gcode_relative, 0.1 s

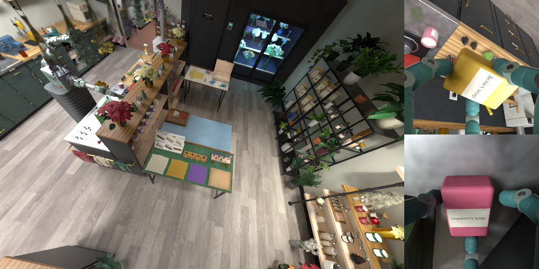R 222 -798 123, -18 -11 -98, -5 -99 12, 71, tips 0 -44 146, 38 22 147, -38 22 147. L 530 80 583, 35 -29 -89, 22 95 -22, 53, tips 0 36 146, 29 -15 146, -30 -16 146. Base. Camera -822 -2177 1896, 57 8 -82, 39 -90 18

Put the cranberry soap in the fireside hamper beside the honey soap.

T1 G91 G1 X-0.1 Y0.3 Z-1.2 A0.0 B0.0 C0.0 S67.5
T1 M100 (thumb) 0.0 1.9 0.0
T1 M100 (index) -3.5 -2.5 -1.0
T1 M100 (middle) 3.5 -2.5 -1.0
T2 G91 G1 X0.0 Y0.0 Z0.0 A0.0 B0.0 C0.0 S37.7
